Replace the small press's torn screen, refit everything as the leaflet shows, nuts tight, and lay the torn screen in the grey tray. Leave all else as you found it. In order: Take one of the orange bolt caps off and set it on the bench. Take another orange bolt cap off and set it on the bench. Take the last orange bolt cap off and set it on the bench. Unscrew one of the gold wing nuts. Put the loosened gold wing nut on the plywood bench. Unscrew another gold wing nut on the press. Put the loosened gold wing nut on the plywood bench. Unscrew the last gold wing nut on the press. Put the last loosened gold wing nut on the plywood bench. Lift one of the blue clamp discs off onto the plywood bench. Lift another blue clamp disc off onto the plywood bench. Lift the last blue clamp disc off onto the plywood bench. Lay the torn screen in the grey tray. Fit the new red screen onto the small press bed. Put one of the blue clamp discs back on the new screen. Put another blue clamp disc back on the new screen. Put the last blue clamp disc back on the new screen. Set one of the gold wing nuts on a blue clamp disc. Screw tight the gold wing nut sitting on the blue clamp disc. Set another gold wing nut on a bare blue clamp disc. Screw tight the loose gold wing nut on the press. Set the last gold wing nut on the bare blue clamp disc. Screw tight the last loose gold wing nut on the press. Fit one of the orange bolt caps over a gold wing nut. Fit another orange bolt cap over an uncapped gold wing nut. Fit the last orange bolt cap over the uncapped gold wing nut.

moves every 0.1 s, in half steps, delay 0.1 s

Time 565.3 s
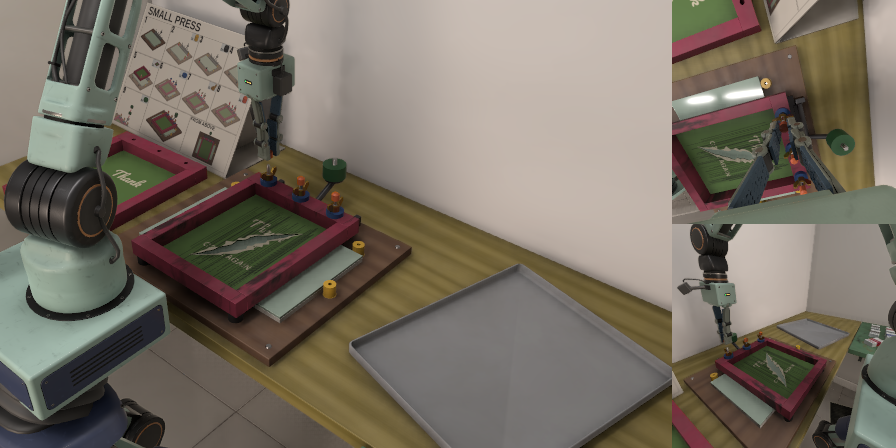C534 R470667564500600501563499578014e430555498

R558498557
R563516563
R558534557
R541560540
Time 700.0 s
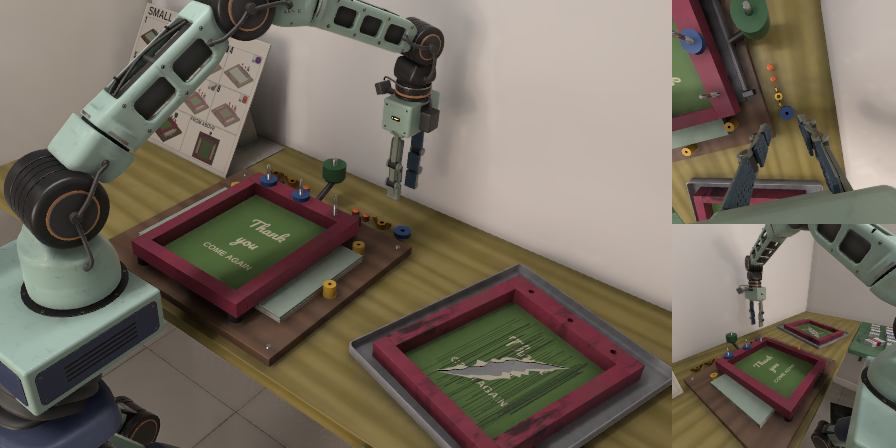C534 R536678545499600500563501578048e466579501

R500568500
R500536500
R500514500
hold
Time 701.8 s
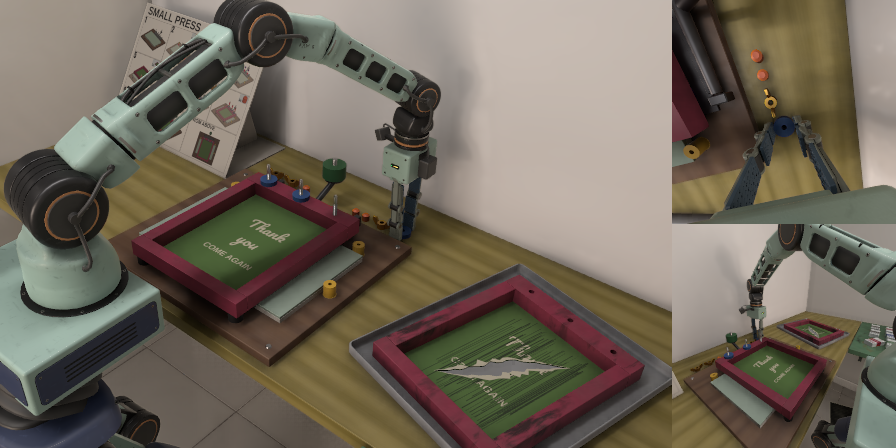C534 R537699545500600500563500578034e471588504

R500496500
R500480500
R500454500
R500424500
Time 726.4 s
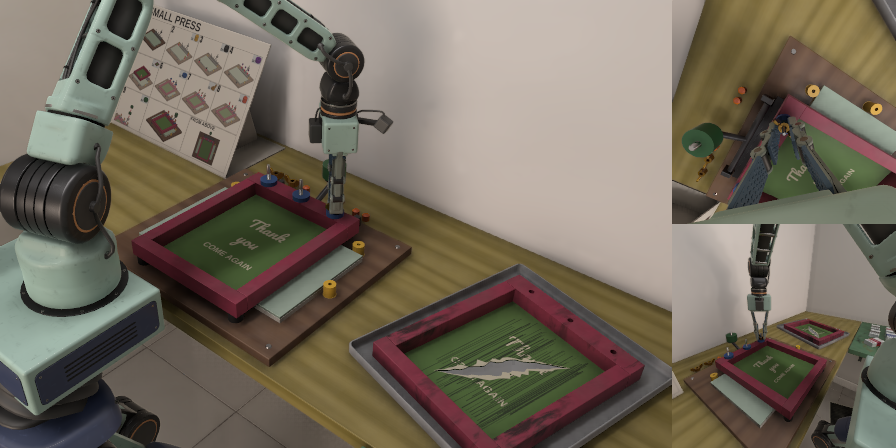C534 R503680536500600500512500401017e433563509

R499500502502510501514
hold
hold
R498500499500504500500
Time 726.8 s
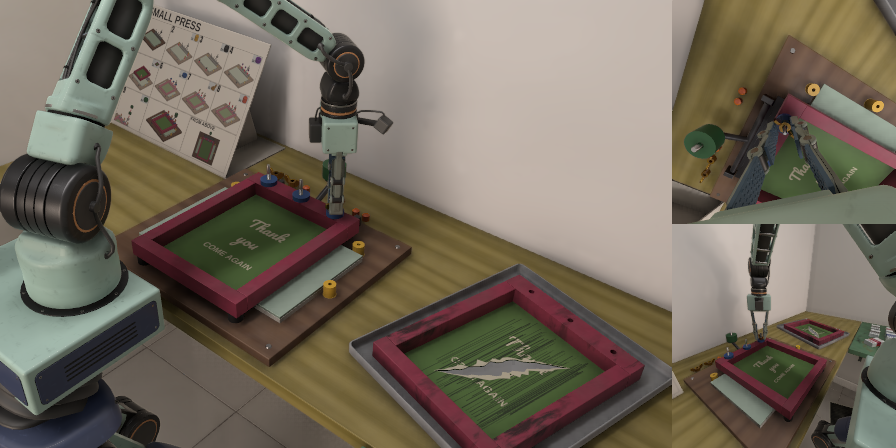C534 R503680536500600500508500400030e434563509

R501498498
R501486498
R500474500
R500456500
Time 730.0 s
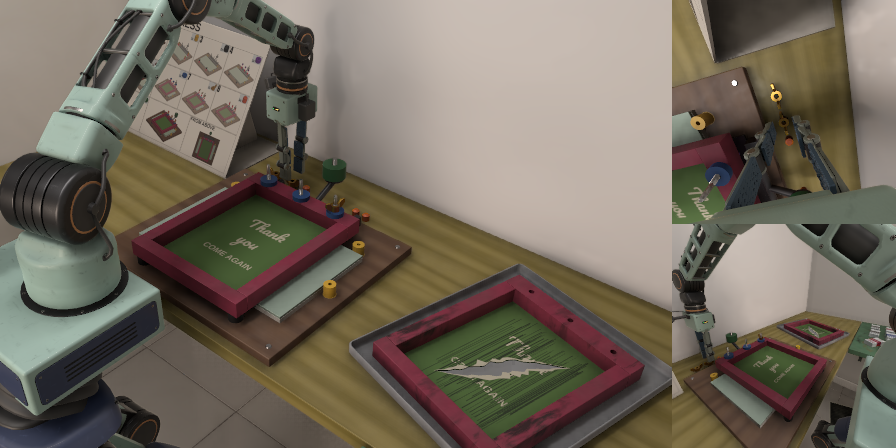C534 R480693588500600499563501578032e439581523

hold
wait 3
R500508500
R502518501
R503526499
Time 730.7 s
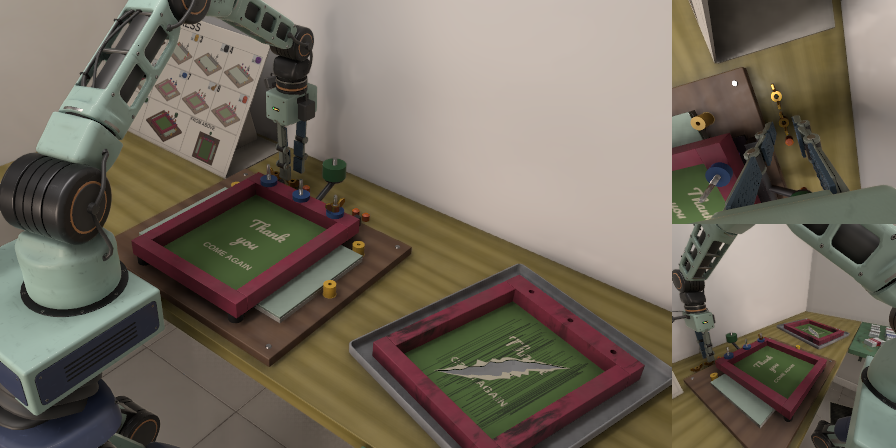C534 R480693588500600500563500578032e439581523

R501526498500502500500
R498520499
R499512502500500500477
hold
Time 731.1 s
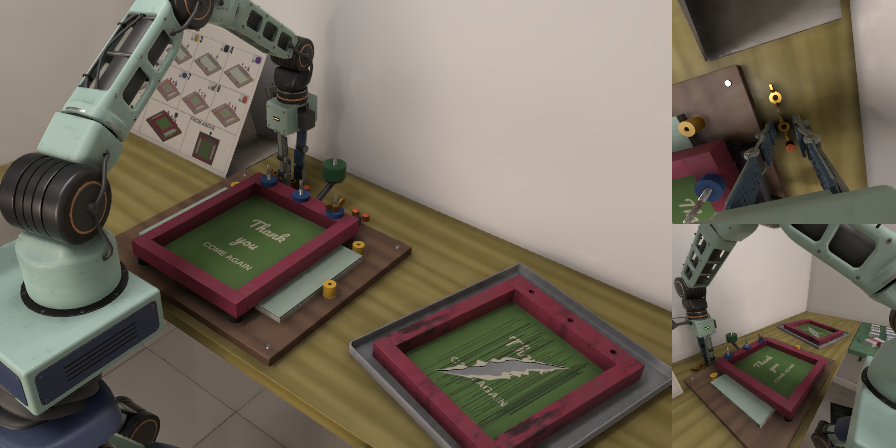C534 R480699588500600499564501577032e439584525

R503500499500498500500
hold
R500500500
hold
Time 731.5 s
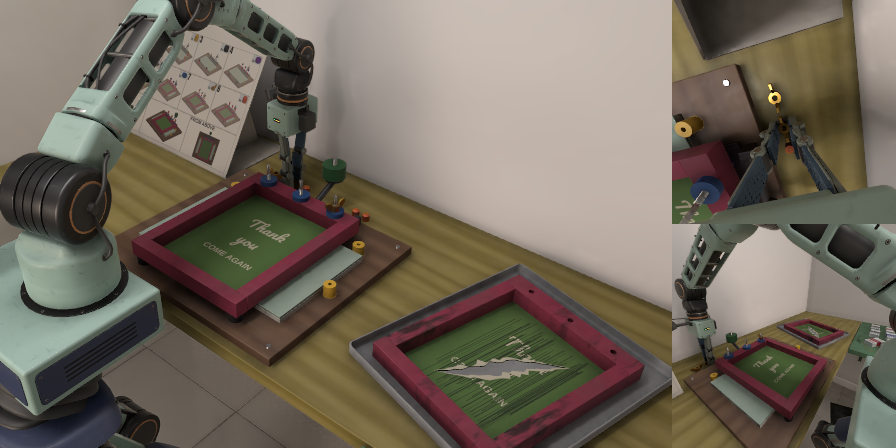C534 R480699588500600499563501578017e440584525

R500496500
R500478500
R500456500
R500430500
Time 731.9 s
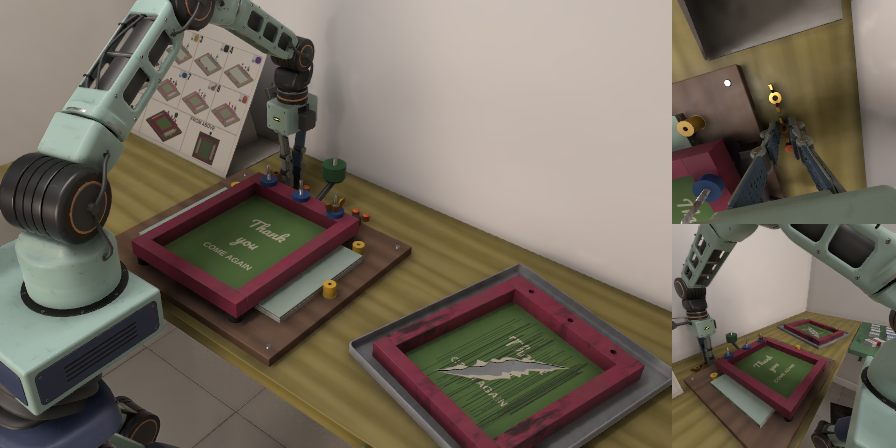C534 R480697588500600499563501578017e440583524

R501412498
R502402494500500500500
R505406485
R513422464
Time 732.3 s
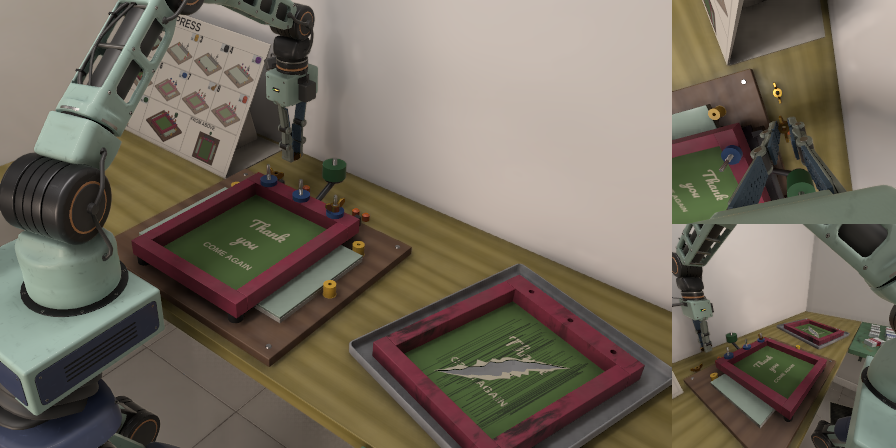C534 R480680588500600500563500578017e438575519

R523444440
R530472422e497458456
R535488413
R534498412
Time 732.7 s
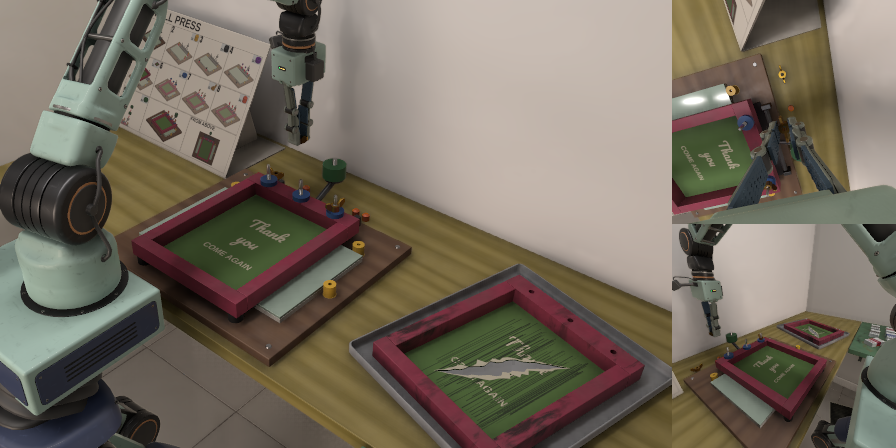C534 R485667576500600500563500578017e437565510

R533500420
R523500440
R515500463
R506500483
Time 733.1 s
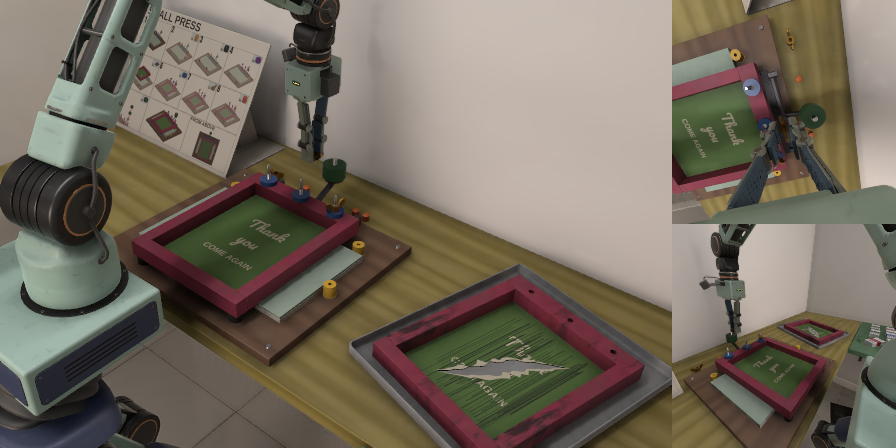C534 R492667560500600501563500578017e438559501

R502500494
hold
hold
hold
hold
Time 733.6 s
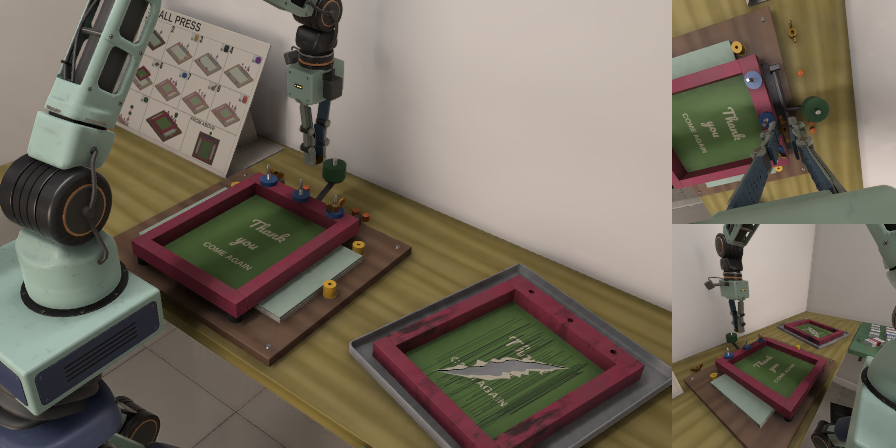C534 R492667557500600500563500578017e438558500

hold
R486500485
R473504469
R469510463
R473518469
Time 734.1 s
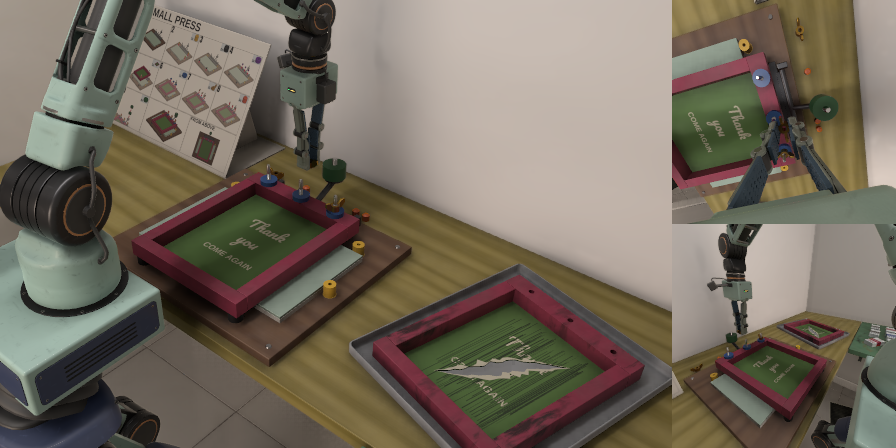C534 R489667553500600500563500578017e436556498

R485520482
R496518494
R500520500
R500522500
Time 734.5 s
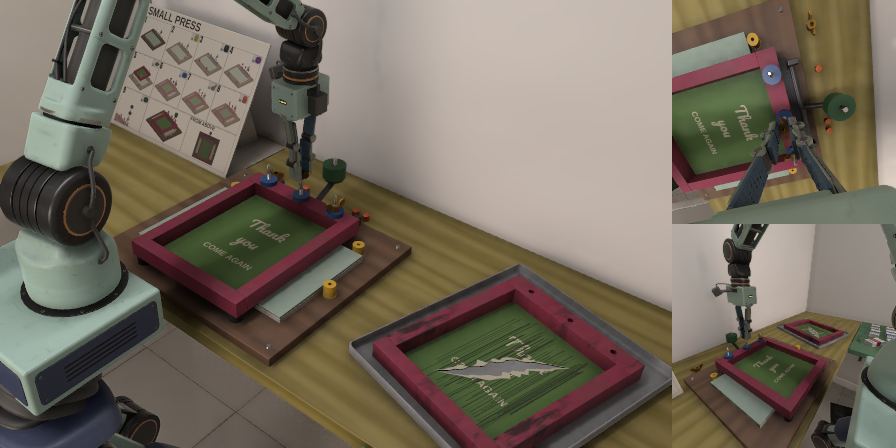C534 R486672550500600500563500578017e435554496

R500514500
hold
hold
R500516500
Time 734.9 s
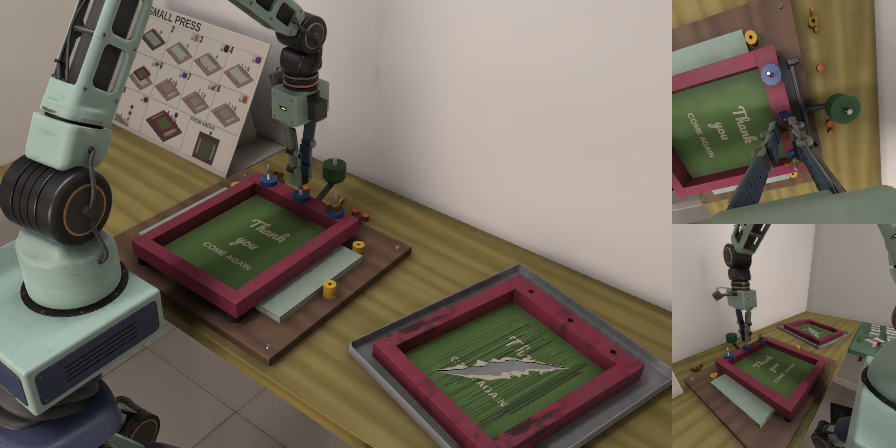C534 R486674550500600500563500578017e436555497

R500532500
R500530500
R500516500
hold
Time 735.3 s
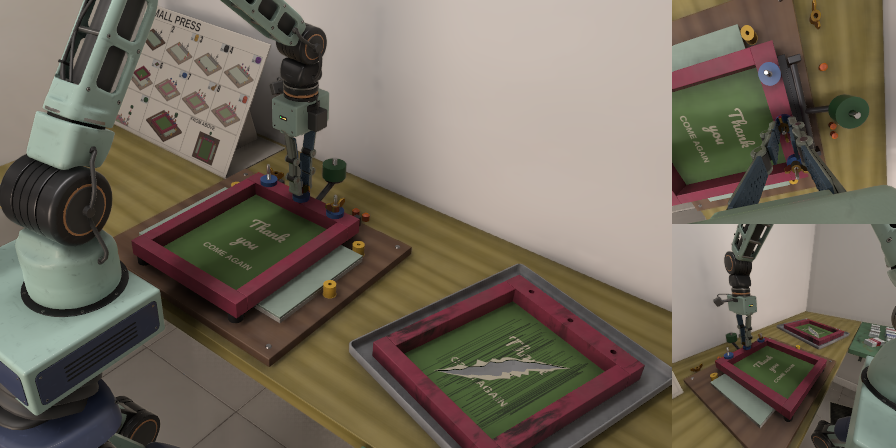C534 R486679550500600500563500578017e437557499

R500502500
hold
hold
R500502500500500500514
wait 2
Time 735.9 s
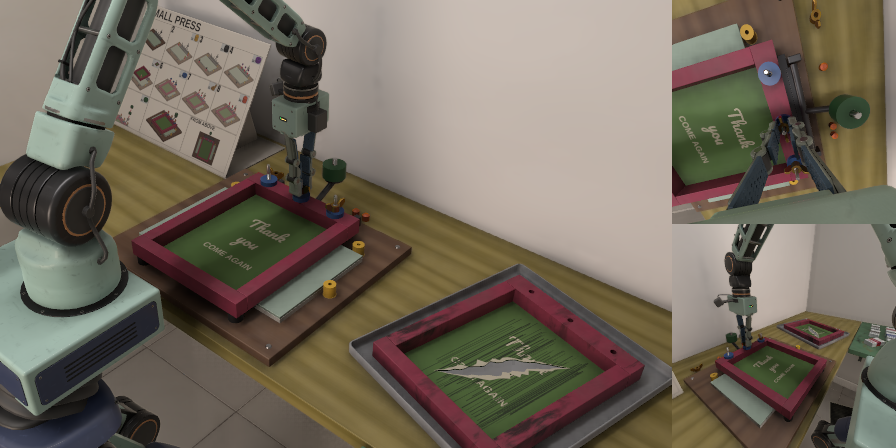C534 R486679550500600500563500578018e437557499

hold
R500488500
R500470500
R502460501
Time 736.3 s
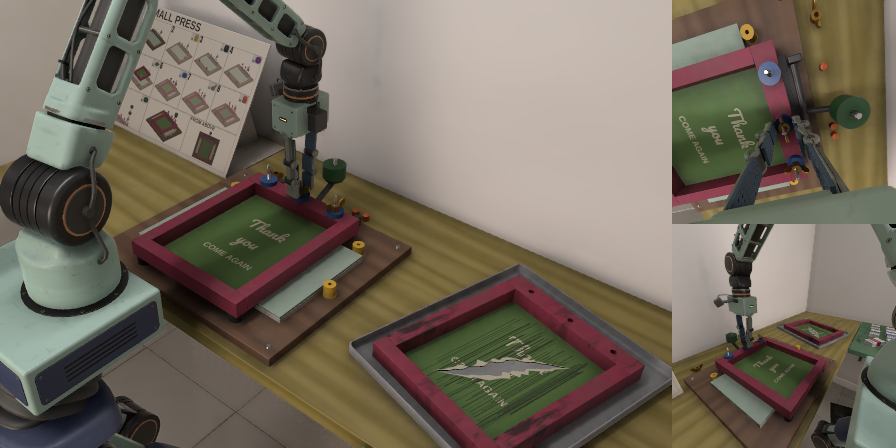C534 R486679550500600500563500578031e437557498

R505466504
R513478511500500500469
R522490523
R522502523
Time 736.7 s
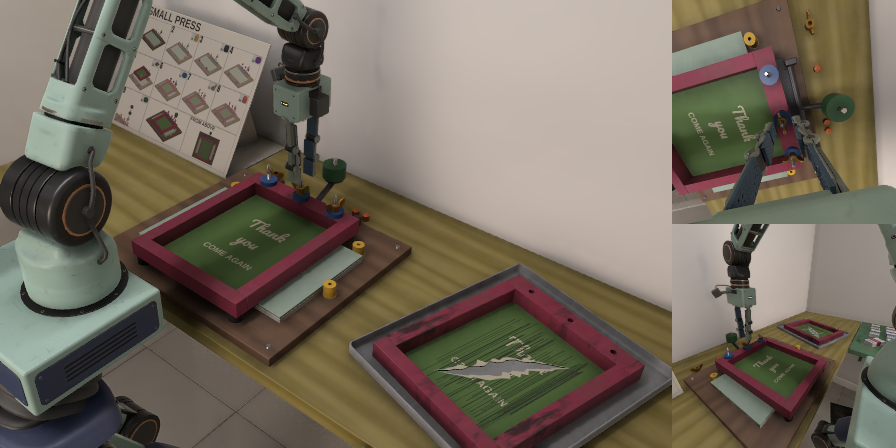C534 R487672551500600500563500578031e436555497

R514510515
R506518506
R503530503
R500534500e502512518
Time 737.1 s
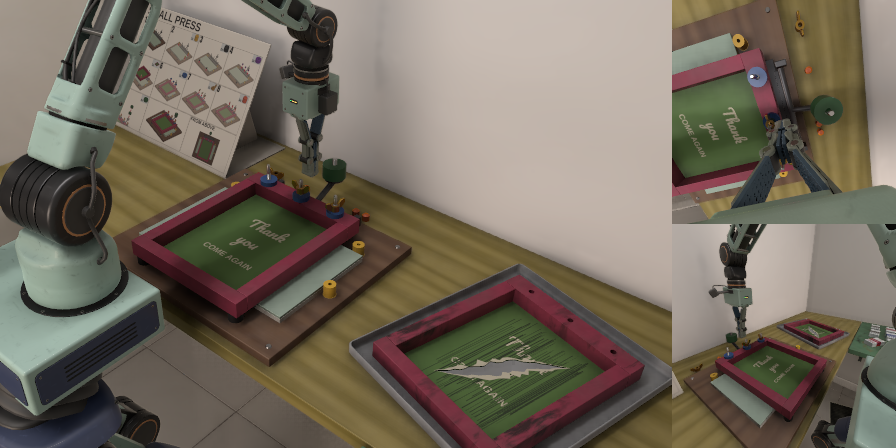C534 R490673554500600500563500578000e439558500

R500528500e499508515
R500516500e502506507
R500506500
hold
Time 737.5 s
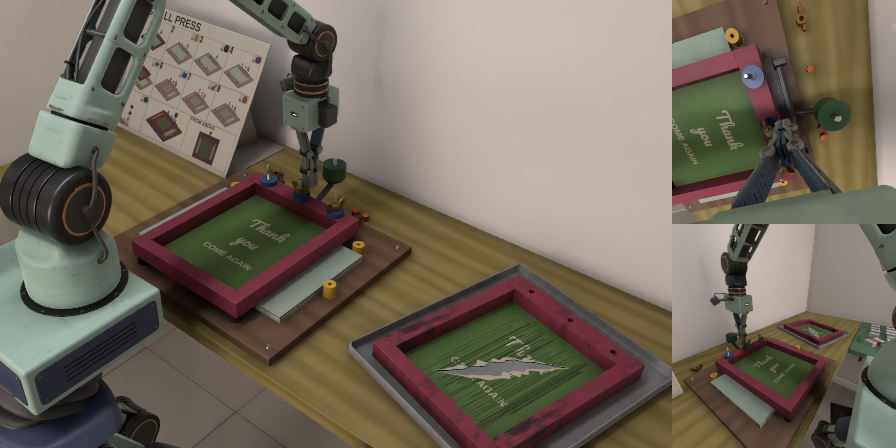C534 R491679554500600500563500578000e439560503

hold
R513500481
R522500463
R505500455
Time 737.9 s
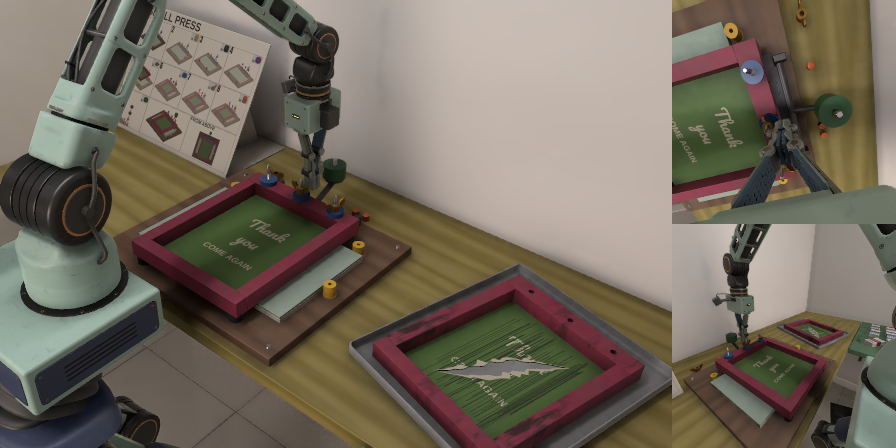C534 R493679551500600500563500578000e440560501

R479500457
R461500461
R455500471
R454500498
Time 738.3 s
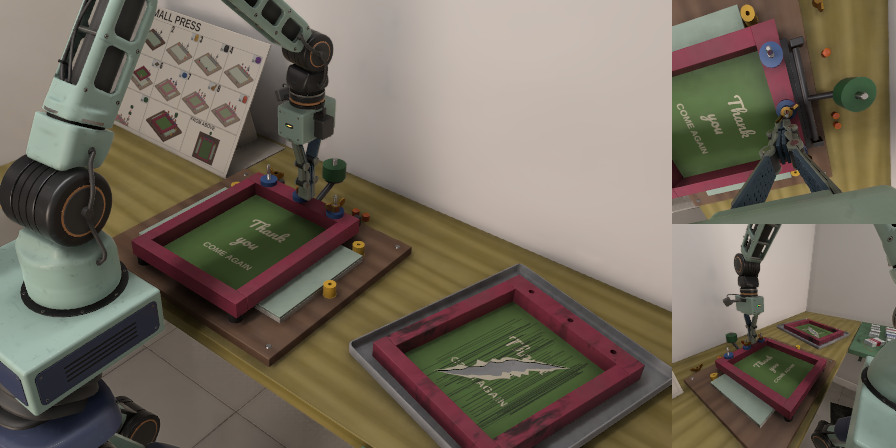C534 R488679543500600500563500578000e438556496

R455500524
R464502542
R479500548
R504500548
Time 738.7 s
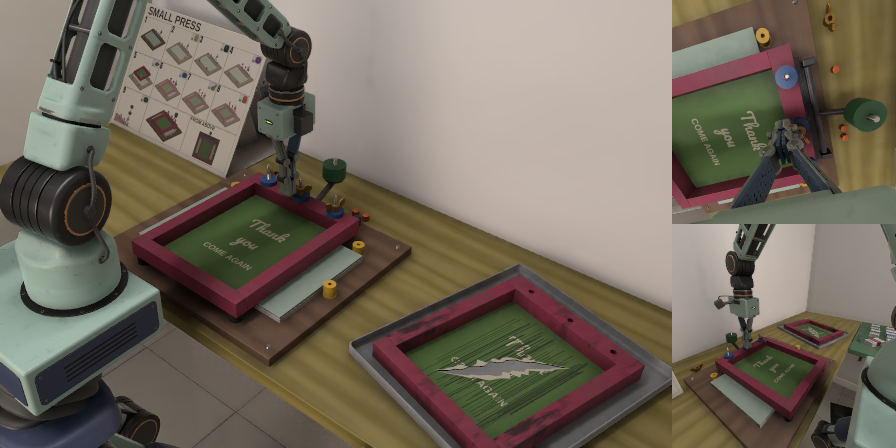C534 R479680548500600500563500578000e433554496

R525500543
R541502534
R548500519
R549500494
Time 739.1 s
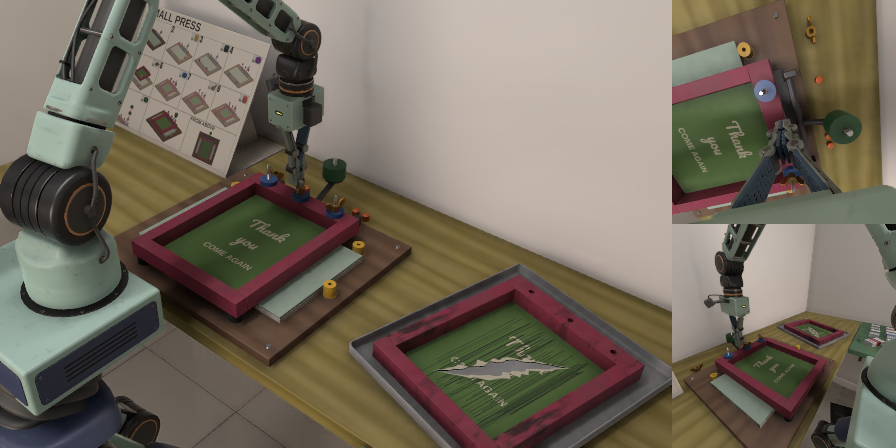C534 R485680557500600500563500578000e436559502

R544500471
R530500458
R511500453
R488500451
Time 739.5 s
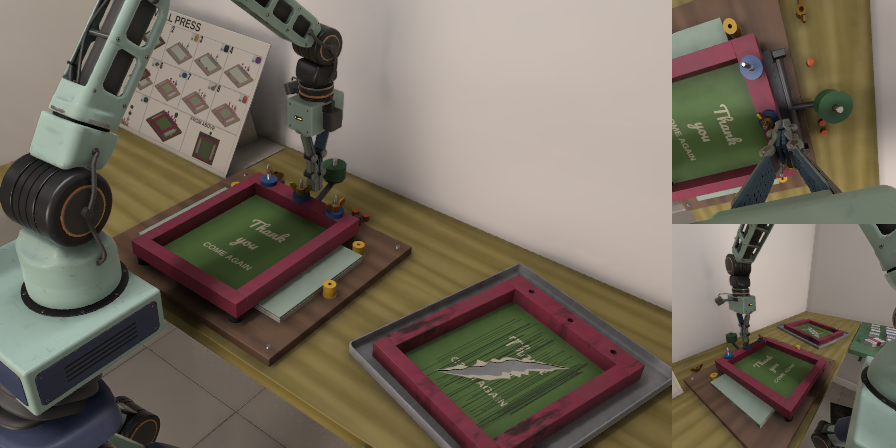C534 R493680551500600500563500578000e441560501

R471500456
R457500472e471478485
R451500493
R452502515
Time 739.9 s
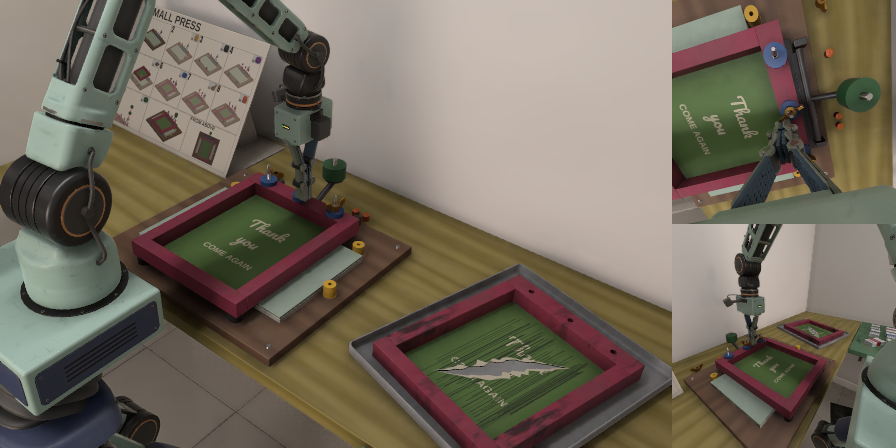C534 R486680543500600500563499578000e437555495

R458502529
R474500544
R497500550
R521500548
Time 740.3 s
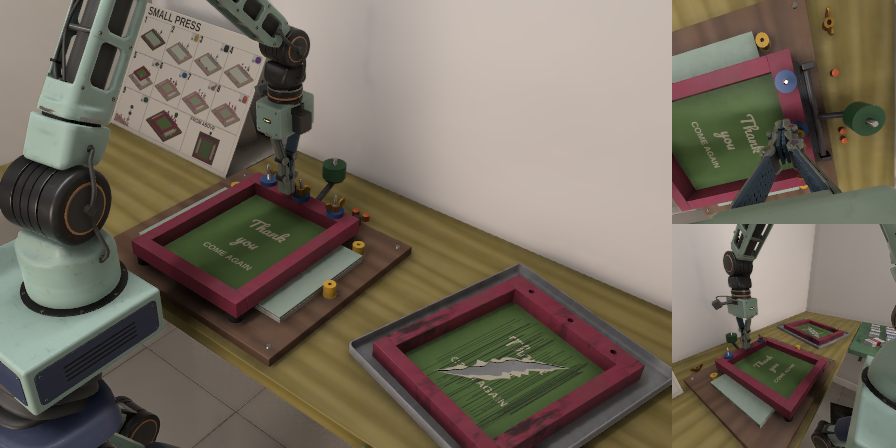C534 R479680550500600500563500578000e433555497

R534500542
R543500522
R547502498
R549500477
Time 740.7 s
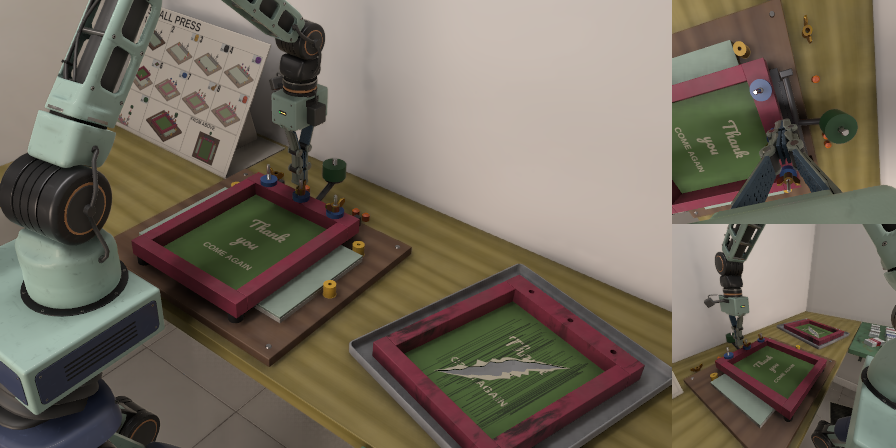C534 R486680557500600500563500578000e437560503

R542500466
R518500455
R492500452
R474500453
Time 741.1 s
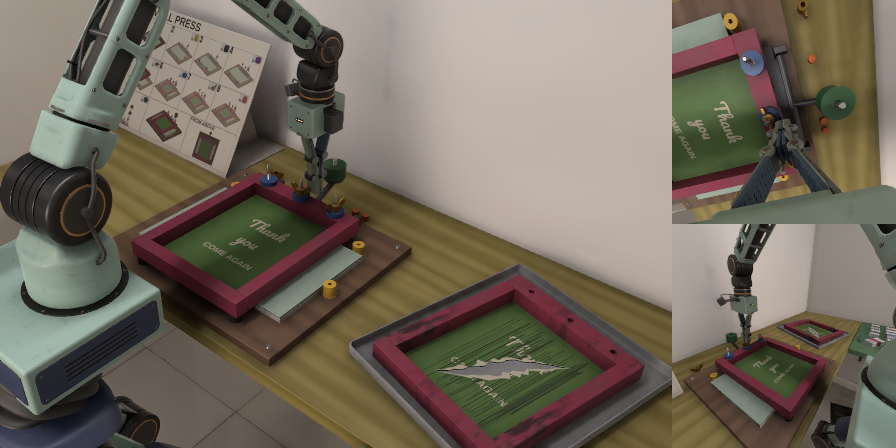C534 R493680549500600500563500578000e441560500

R464500459
R455500484
R451500512
R455500531e476500515
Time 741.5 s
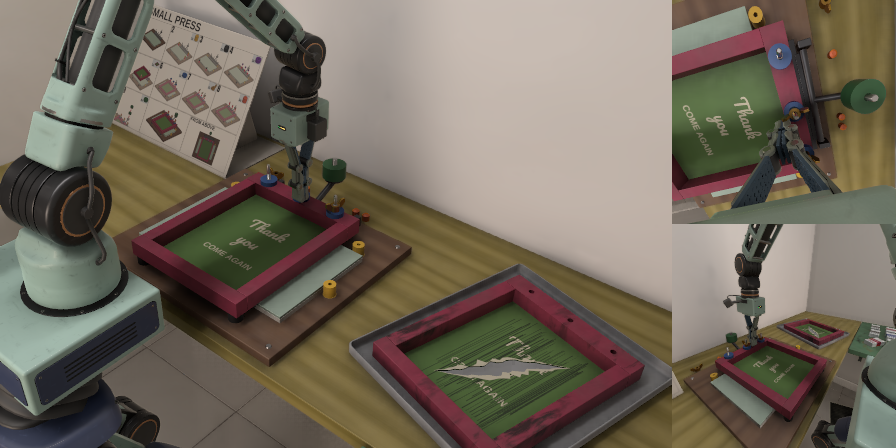C534 R485680543500600500563499578000e437554495

R462500540
R490500545
R517502542
R518502528
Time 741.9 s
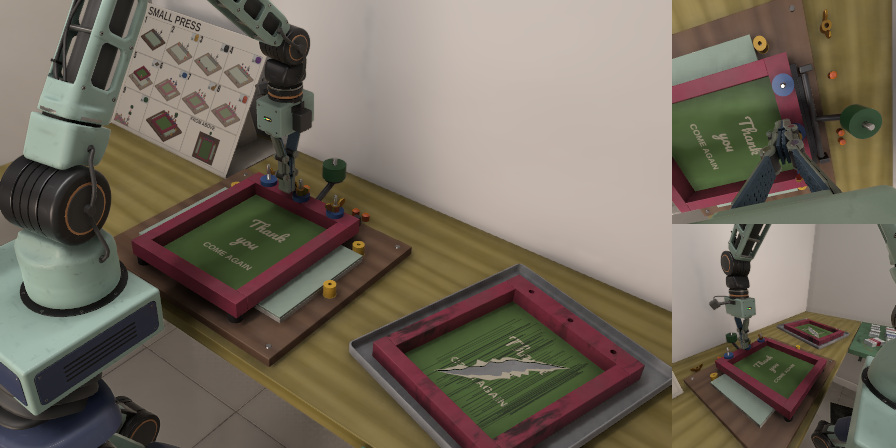C534 R480680551500600500563500578000e433555498

hold
hold
hold
hold
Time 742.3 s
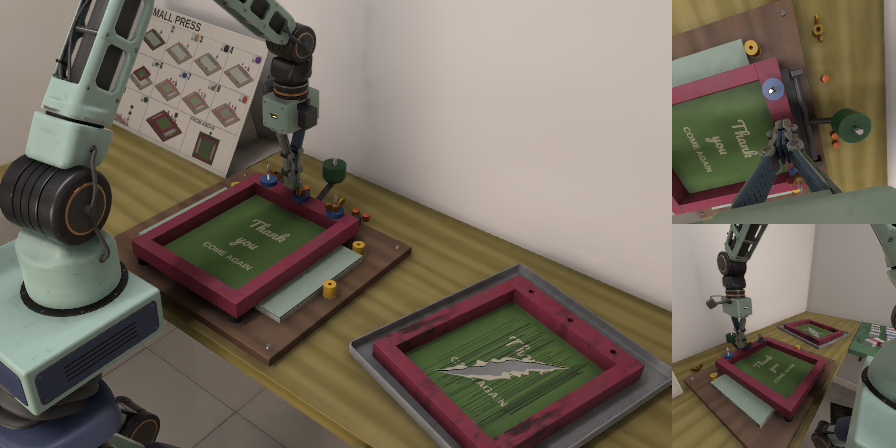C534 R481680553500600500563500578000e435557500

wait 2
R512500515
R524500528
R534502517
R539500497
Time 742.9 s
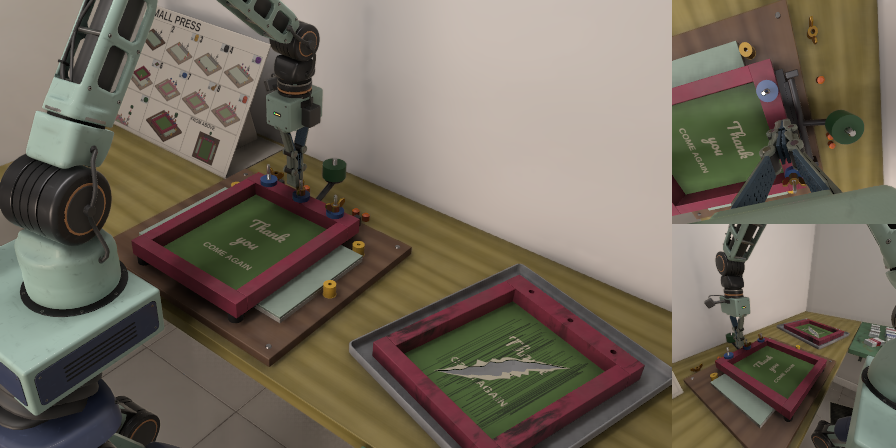C534 R484680556500600500563500578000e437559502

R539500480
R535500472
R523500466
R509500463
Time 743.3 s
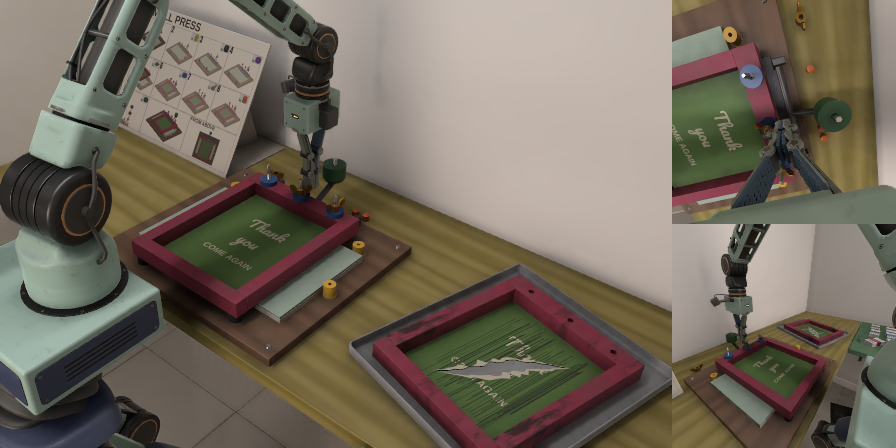C534 R492680554500600500563500578000e441561502

R497500471
R492498482
R496488494
R502476501
